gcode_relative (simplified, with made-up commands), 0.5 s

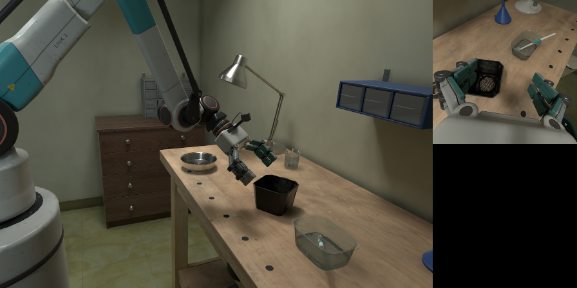R 527 -423 140, -11 -79 -61, -96 25 -15, 115. Camera -295 -606 480, 89 35 -30, 38 -92 4

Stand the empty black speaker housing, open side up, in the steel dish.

G91 G1 X3.9 Y-23.5 Z-48.7 A0.0 B-0.3 C0.8 S37.8
